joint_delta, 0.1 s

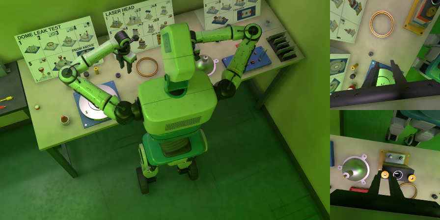R joints 112 45 -106 127 -77 81 72, 346 -161 1004, 0 0 -100, -10 99 0, 25. L joints 96 44 -81 116 -80 100 19, 391 167 1044, 0 0 -100, -80 -60 0, 40. Torso joints 397. Base. Camera -540 285 2506, 39 -16 -91, -28 -96 5

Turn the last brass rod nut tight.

R502500498500500499549488 B500500500
